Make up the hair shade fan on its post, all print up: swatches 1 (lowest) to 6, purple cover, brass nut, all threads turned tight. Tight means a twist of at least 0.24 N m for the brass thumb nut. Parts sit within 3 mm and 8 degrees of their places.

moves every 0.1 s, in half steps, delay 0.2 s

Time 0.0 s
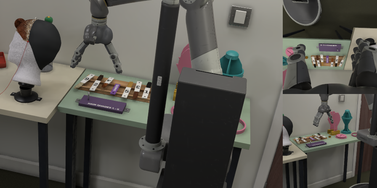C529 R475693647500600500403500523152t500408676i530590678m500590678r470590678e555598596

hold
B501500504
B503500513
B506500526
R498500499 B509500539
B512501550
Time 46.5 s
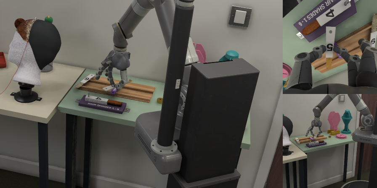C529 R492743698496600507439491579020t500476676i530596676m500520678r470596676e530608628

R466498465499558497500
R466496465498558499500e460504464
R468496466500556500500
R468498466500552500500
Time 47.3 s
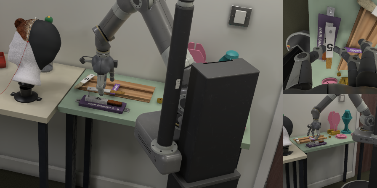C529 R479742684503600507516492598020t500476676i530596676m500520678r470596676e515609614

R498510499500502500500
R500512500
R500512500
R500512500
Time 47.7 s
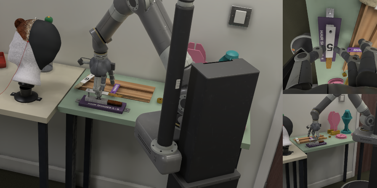C529 R478744683504600507521493597020t500476676i530596676m500520678r470596676e514610614

R500510500502500501500
R500506500
hold
hold
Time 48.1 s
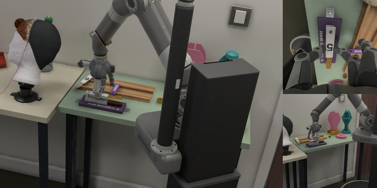C529 R478747683504600507521492597020t500476676i530596676m500520678r470596676e512611615

R500506500500502500500
R501514498
R501520498
R500520500t500506498i500499501m500491497r500499501
R500514500t500502499i500499500m500497499r500499500
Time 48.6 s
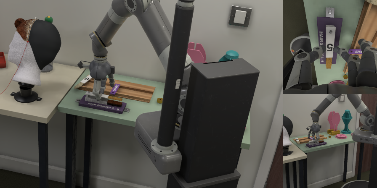C529 R478749683504600507522492597020t500476676i530596676m500520678r470596676e511612616

R500506500t500499500i500500499m500501500r500500499
Rt500498500i500501500m500502500r500501500
Rt500497500i500501500m500503500r500501500
Rt500496500m500503500
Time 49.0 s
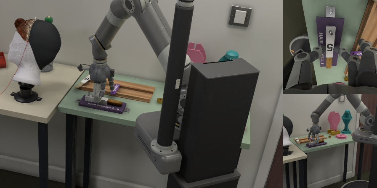C529 R478752682504600507522492597023t500475676i530595676m500522678r470595676e510613617

Rt500497500i500501499m500503500r500501499
Rt500499500i500515492r500515492
R500492500i500517491r500517491
R500480500i500516490m500501500r500516490
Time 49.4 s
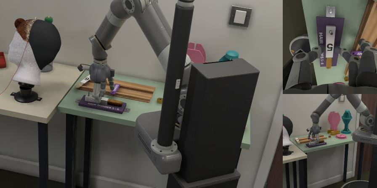C529 R478752682504600507522492597030t500472676i530597675m500525678r470597675e510613617

R500464500i500514490r500514490
R502452501500502500500i500512491r500512491
R497452505500506500500i500508493r500508493
R495460513498512499500i500504496r500504496
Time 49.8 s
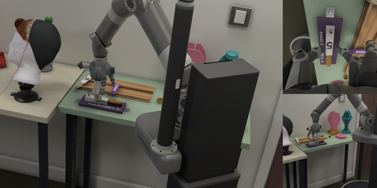C529 R478746683504600507522492597031t500472676i530618662m500526678r470619662e514610614

R488476528498528499500
R483492538500542500500
R478500547502548501500
R476500551502552501500
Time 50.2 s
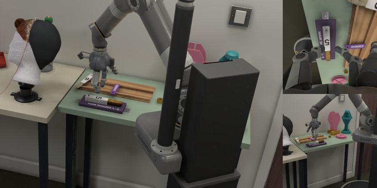C529 R476739686504600506534492594031t500472676i530624657m500526678r470624657e513610614

R475500553500554500500
R475502553500554500500
R478502552503554499500
R480502553503554499500
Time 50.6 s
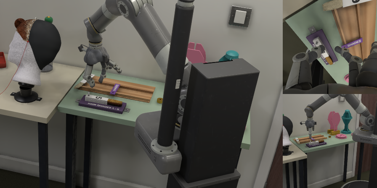C529 R470738698507600504572492569031t500472676i530624657m500526678r470624657e503621620

R478502552502554501500
R477502553502552501500
R475500553502552501500
R476500551502554501500
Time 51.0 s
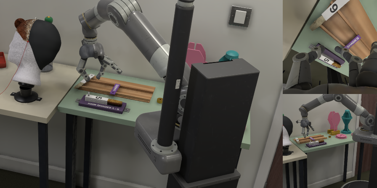C529 R465739710509600502594491533031t500472676i530624657m500526678r470624657e496632627

R478502552502554501500
R479504554503554499500
R478510552502552501500
R481520546502546501500
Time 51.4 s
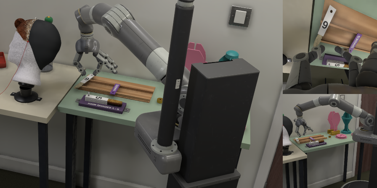C529 R461739720509600499600491497031t500472676i530624657m500526678r470624657e493642634

R485536533500534500500
R492544520500520500500
R495536509502508501500
R498522504501502503500
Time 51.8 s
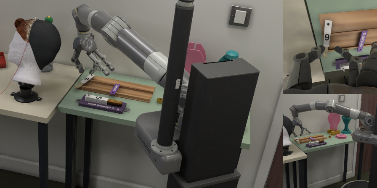C529 R456745730510599496591489461031t500472676i530624657m500526678r470624657e493661646

hold
R502502501
hold
hold
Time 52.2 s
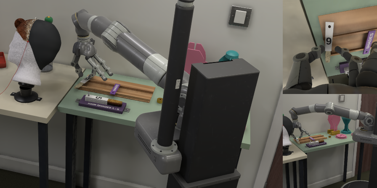C529 R456749731509600496591490459031t500472676i530624657m500526678r470624657e493662647

R499506502
R497512501500502500500
R497522501
R499528502
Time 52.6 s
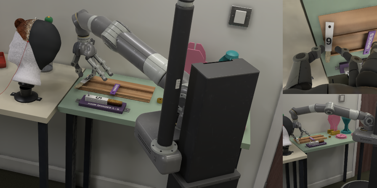C529 R456750731509600496591490459031t500472676i530624657m500526678r470624657e493663647

R499524502
R500514500t500504500m500495500
R499506497t500505500
Rt500505500m500494500
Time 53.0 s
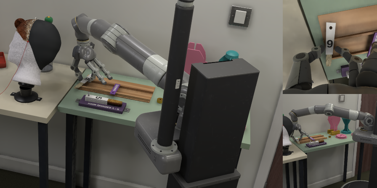C529 R455755731509600496590490458031t500472676i530624657m500526678r470624657e492666648

Rt500505500m500494500
Rt500501500m500497499
R501500498t500504498i500497503m500493497r500497503
Rt500507497i500493506m500489495r500493506
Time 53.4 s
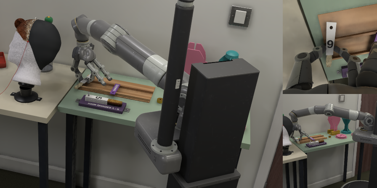C529 R455756731509600496590490458022t500476676i530624657m500522679r470624657e492666647

Rt500508497i500493506m500488496r500493506
R500498500i500492506r500492506
R500490500i500492506r500492506
R500478500i500492506r500492506
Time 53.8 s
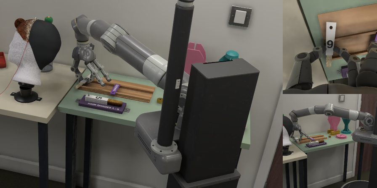C529 R455756731509600496590490458021t500476676i530617663m500520678r470617663e492665647

R501462498500498500500i500492505r500492505
R505452491500492500500i500492505r500492505
R512456477500476500500i500492505r500492505
R520466461500460500500i500492505r500492505
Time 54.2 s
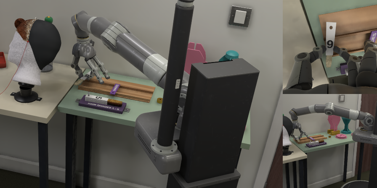C529 R455748730509600496592491461020t500476676i530607670m500520678r470607670e492660645

R526480450500450500500
R527490447499444497500
R527496447499444497500
R528498445498444499500e509440451
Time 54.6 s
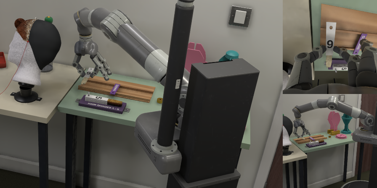C529 R461744720509600500600491497020t500476676i530600675m500520678r470600675e492644634

R528496445498444499500
R527494447501444498500
R527496447501444498500
R528496445498444499500
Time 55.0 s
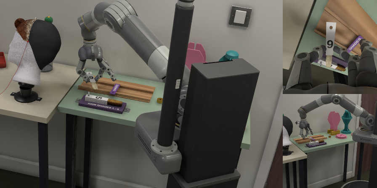C529 R466743709509600503593491534020t500476676i530599675m500520678r470599675e494634626

R528496445498444499500
R529496447499444497500
R527496447499444497500
R527496447498444499500
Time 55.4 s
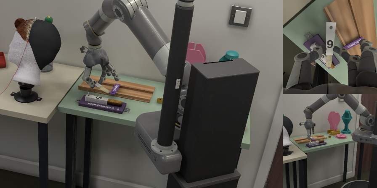C529 R473742696507599507565490575020t500476676i530599675m500520678r470599675e504618617

R527498451498450499500
R524500458498456499500
R516504468498466499500
R511508479498480499500
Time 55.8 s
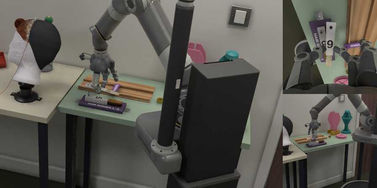C529 R479742685504600509531490595020t500476676i530599675m500520678r470599675e514609613

R505510489498492499500
R501512498
R500512500500500500500
R500512500
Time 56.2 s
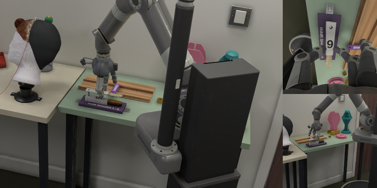C529 R480744682503600509521491597020t500476676i530599675m500520678r470599675e515609613

R500512500
R499510502
R502506501
hold
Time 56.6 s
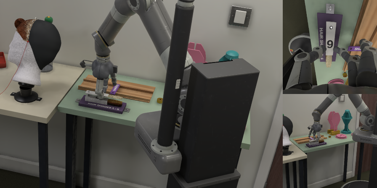C529 R480747682503600509521491597020t500476676i530599675m500520678r470599675e514610614

R500500500
hold
hold
hold
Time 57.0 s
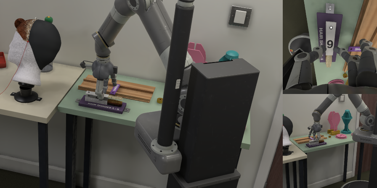C529 R480747682503600509521490597020t500476676i530599675m500520678r470599675e514610614

R500504500
R500508500
R500512500
R501514498500502500500t500506498m500491497
R501510498t500502499m500497499
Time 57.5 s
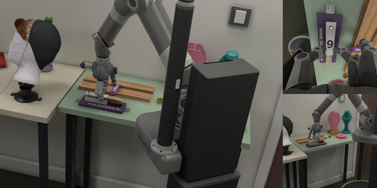C529 R480748682503600509521490597020t500476676i530599675m500520678r470599675e513611615

R500504500t500499500m500501500
Rt500498500m500502500
R500500500t500497500m500503500
Rt500496500m500503500
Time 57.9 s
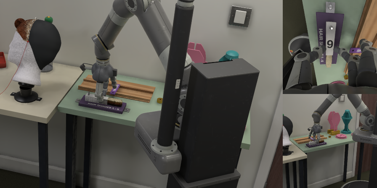C529 R480750682503600509522490597023t500475676i530599675m500522678r470599675e512611615

Rt500497500i500502499m500503500r500502499
Ri500513492r500513492
R500490500i500519488r500515491
R500480500500498500500i500518487r500515490
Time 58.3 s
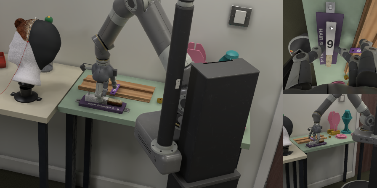C529 R480750682503600509522490597030t500472676i530600674m500525678r470600674e512611615

R502470505500494500500i500511491r500511491
R505466512500486500500i500505496r500509492
R512476524500470500500r500510491
R518490536500454500500
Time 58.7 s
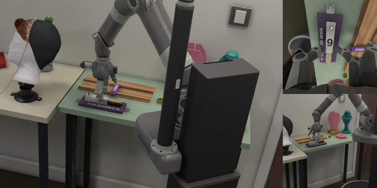C529 R480745683503600509518490598031t500472676i530616664m500526678r470616665e516608614

R518498543500446500500i500505496r500509492
R519500546500442500500i500504496r500505496
R519500546499442502500r500505496
R522502545499442502500r500501499
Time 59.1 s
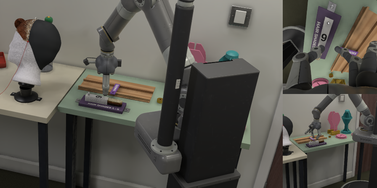C529 R484743691500600510482490598031t500472676i530622659m500526678r470622659e522608621

R522502545500442500500
R519502546500442500500r500501499
R519502546499442502500
R521500547499442502500r500502498
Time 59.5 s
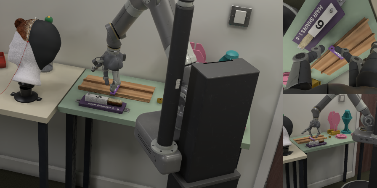C529 R488743701495600508441491580031t500472676i530624657m500526678r470623658e528610631

R521500547500442500500
R518504543500442500500
R516516540500450500500
R515524532500460500500
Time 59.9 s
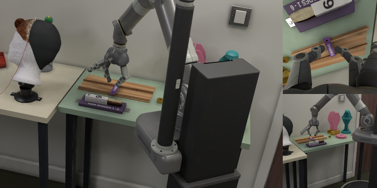C529 R492743710492600505415491551031t500472676i530624657m500526678r470623659e533612639

R508524520500476500500
R504520506501490503500r500503497
R500512500502498501500
hold
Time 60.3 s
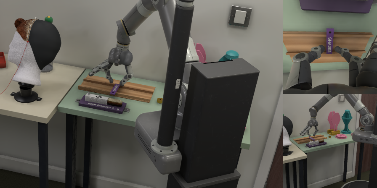C529 R495748717491600502403491522031t500472676i530624657m500526678r470623659e537618648

hold
hold
R500504500
R498512499
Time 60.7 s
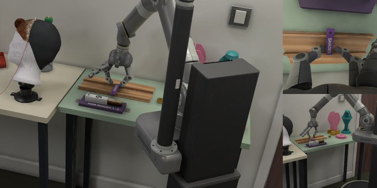C529 R495749717491600502403491522031t500472676i530624657m500526678r470622659e537618647

R498522499
R498528499
R498524499
R500516500t500504500m500495500r500502498
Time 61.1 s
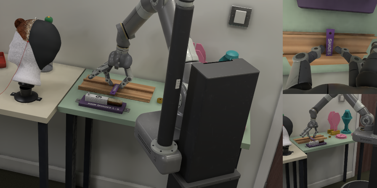C529 R495752717491600502403491522031t500472676i530624657m500526678r470622659e536619649

R502508501t500505500
R501502503t500505500m500495500
Rt500505500m500495500
Rt500501500m500497499
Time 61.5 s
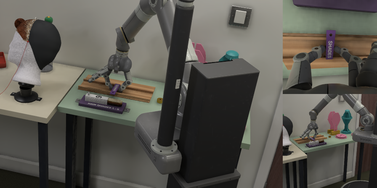C529 R495756717491600502403491522025t500474676i530624657m500523678r470622660e535621650

Rt500503498i500497503m500493497r500501499
Rt500506497i500493506m500488495r500497502
R500498500t500508497i500493506r500493505
R500492500i500492506r500493506
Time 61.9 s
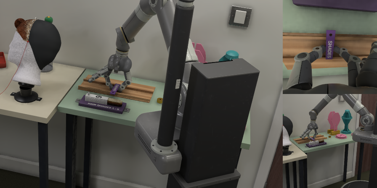C529 R494756717491600502403491522022t500475676i530623658m500520678r470620661e535621650

R500480500500502500500i500492506r500496503
R499464497500504500500i500492506r500498501
R496452494500508500500i500492505r500498501
R491454482500524500500i500492505r500496502
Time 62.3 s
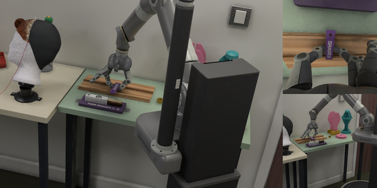C529 R494754717491600502403491522021t500476675i530615665m500520677r470611668e536620649

R482466469500540500500i500492505r500494503
R476480459500548500500i500492505r500494504
R477490457498554499500i500493504r500493504e466482456
R476496459498556499500
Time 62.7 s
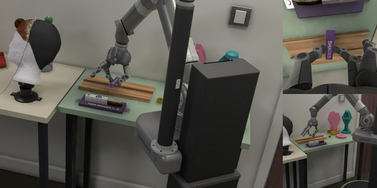C529 R492744712491600505411490544021t500476675i530604672m500520677r470605672e533613639

R474498458500554500500r500498501
R477496457500554500500r500499500
R477496457500556500500
R474496458501556498500i500499500r500498501
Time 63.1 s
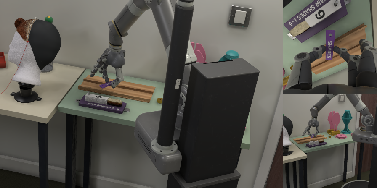C529 R486743703494600508437490577021t500476675i530598675m500520677r470600675e526610630

R474496458501554498500r500497501
R475496456500554500500
R477498457498556499500i500497501
R477498461498552499500r500498501
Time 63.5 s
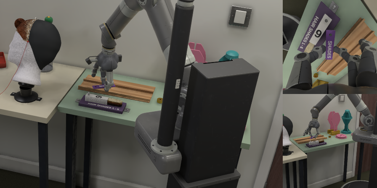C529 R481742693498600510475490596021t500476675i530597675m500520677r470597676e520609621

R477500466500546500500
R485504472500536500500
R491508482500522500500
R496510494500510500500
